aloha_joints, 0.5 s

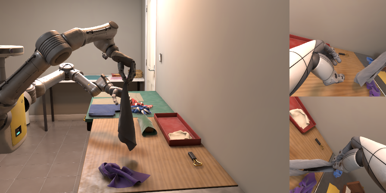R joints 131 41 -95 70 -93 94 -141, 653 -83 378, 0 -49 -87, 100 -1 0, 0, tips 18 47 135, 26 53 135, 9 53 136, -11 52 132. L joints 87 84 -90 124 55 -8 116, 635 144 223, -1 -88 -47, -100 1 0, 35, tips 14 -25 134, 25 -76 135, 7 -76 135, -11 -76 132. Torso joints 556. Base. Camera 577 -1319 571, 13 97 -21, 99 -13 1
[1.517, 1.460, -1.574, 2.162, 0.953, -0.145, 2.029, 0.33, 0.014, -0.025, 0.134, 0.025, -0.076, 0.135, 0.007, -0.076, 0.135, -0.011, -0.076, 0.132, 2.278, 0.714, -1.656, 1.216, -1.623, 1.649, -2.464, 0.00, 0.018, 0.047, 0.135, 0.026, 0.053, 0.135, 0.009, 0.053, 0.136, -0.011, 0.052, 0.132, 0.556, 0.000, 0.000, 0.000]

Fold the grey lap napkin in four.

[1.516, 1.461, -1.574, 2.161, 0.953, -0.143, 2.028, 0.34, 0.014, -0.025, 0.134, 0.025, -0.076, 0.136, 0.007, -0.076, 0.135, -0.011, -0.076, 0.132, 2.282, 0.658, -1.679, 1.142, -1.613, 1.712, -2.538, 0.00, 0.022, 0.079, 0.119, 0.020, 0.035, 0.126, 0.006, 0.041, 0.130, -0.011, 0.052, 0.132, 0.556, 0.000, 0.000, 0.000]
